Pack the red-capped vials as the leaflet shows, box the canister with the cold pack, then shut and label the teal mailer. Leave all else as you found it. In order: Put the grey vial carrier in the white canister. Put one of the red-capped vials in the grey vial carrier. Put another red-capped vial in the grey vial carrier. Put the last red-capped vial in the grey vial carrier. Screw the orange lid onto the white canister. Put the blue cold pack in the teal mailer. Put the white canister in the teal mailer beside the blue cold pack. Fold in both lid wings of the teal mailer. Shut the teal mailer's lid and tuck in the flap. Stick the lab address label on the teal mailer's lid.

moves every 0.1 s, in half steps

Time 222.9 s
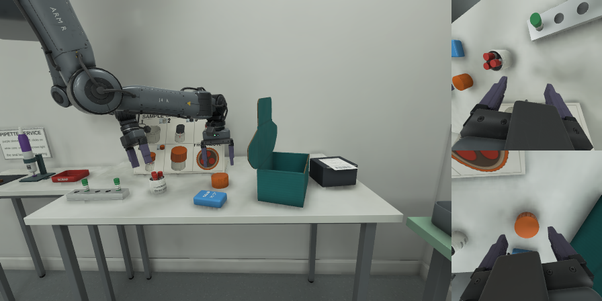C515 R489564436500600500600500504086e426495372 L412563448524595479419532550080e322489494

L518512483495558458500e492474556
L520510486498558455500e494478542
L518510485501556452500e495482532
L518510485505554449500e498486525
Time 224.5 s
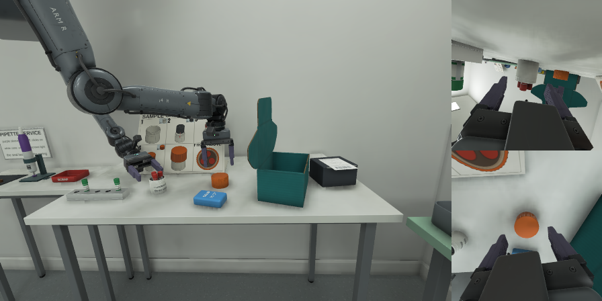C515 R489564436500600500600500504086e426495372 L424570438569534436568500573080e332486505

L498500499
L498500499500500500500
R500502500
R502514501 L506508496
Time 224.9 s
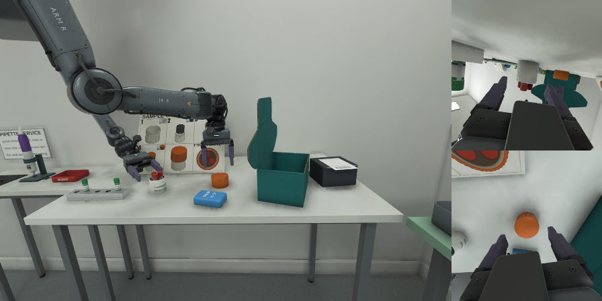C515 R489564436500600500600500504086e426495372 L424570438569534436568500573080e332486505

R500528500 L512518489
R501546498 L519528481e537514483
R501558498 L523532476e549514481
R500550500 L527528475500502500500e548514478
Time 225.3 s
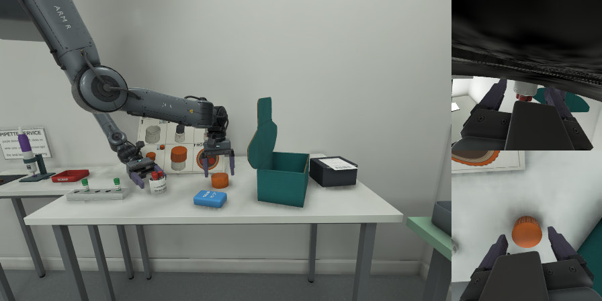C515 R489575435500600500600500504086e429494372 L428576433569534436568500573080e339489502

R500534500500500500472 L527522475e544512477
R500516500 L522516478e532510479
L518510483500500500470
hold
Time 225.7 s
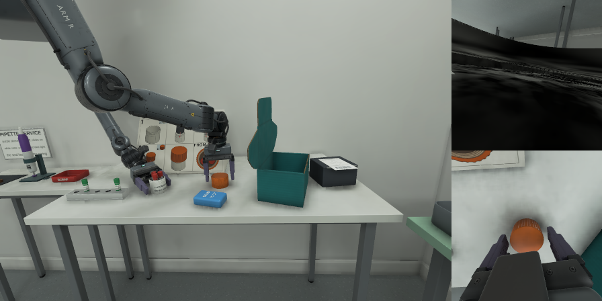C515 R489578435500600500600500504076e431494373 L433579429568534435569500573080e346491497

R500500500 L503502499
hold
L500500500
hold
R500498500500500500494
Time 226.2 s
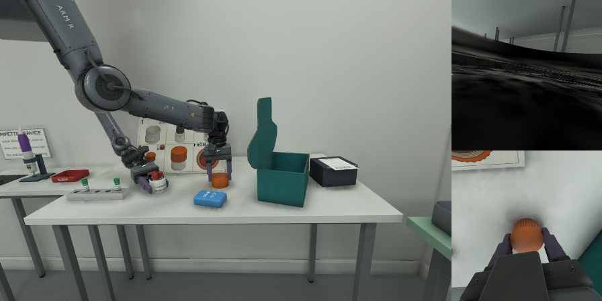C515 R489578435500600500600500504062e431494373 L433580429568534435569500573055e347492496

R500486500 L500498500500500500493
R498472499 L500498500500500500504
R496450501500494500500 L500500500
R489436501500484500500
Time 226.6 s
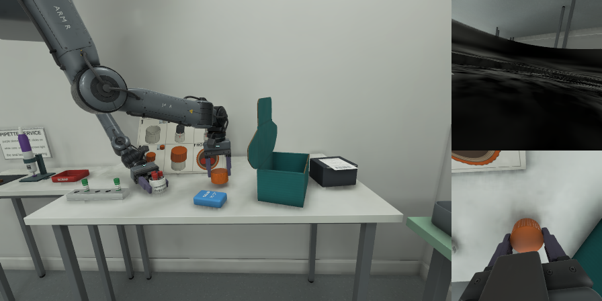C515 R488571435500600500600500506062e428495372 L433579429568534435569500573055e347491497

R475448498500462500500
R461468495499440502500
R451482494499428502500
R451490496500426500500
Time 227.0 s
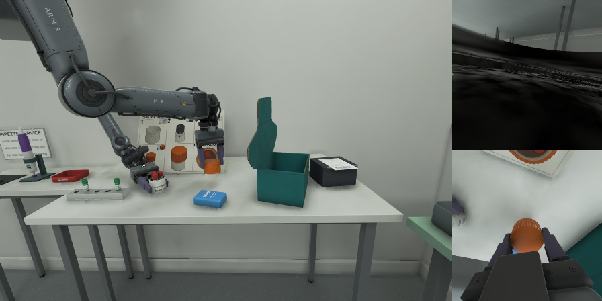C515 R481563435500600500589500545062e422496369 L433579429568534435569500573055e347491497

R451492496500424500500
R449492495499424502500
R448494497499424502500
R448494497500424500500
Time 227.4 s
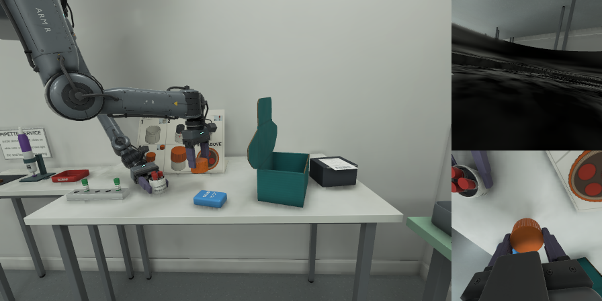C515 R471561434500600500555500583062e418497366 L433579429568534435569500573055e347491497

R451492496500424500500
R451494494499422502500
R451492496499424502500
R448492497500424500500
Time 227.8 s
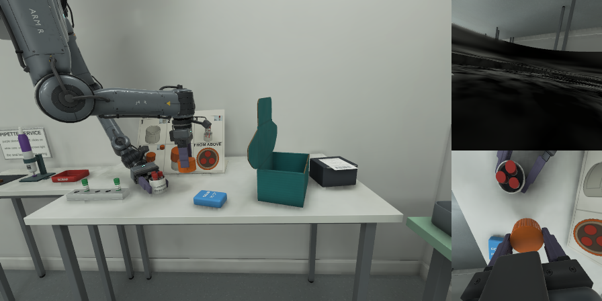C515 R458559433500600500491500600062e413498366 L433579429568534435569500573055e347491497

R451494496500424500500e471502492
R451494496500424500500e465502486
R448492497500424500500e465500486
R449492495498424499500e467500485
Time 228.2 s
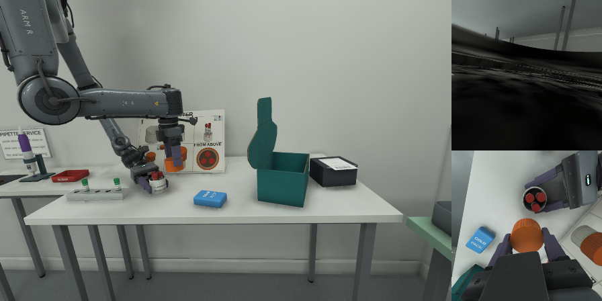C515 R447558432500600500437500578062e406498363 L433579429568534435569500573055e347492497

R451492496500424500500e470498483
R451494496500424500500e474498485
R453496497500426500500e478498484
R457498496499432502500e483498482
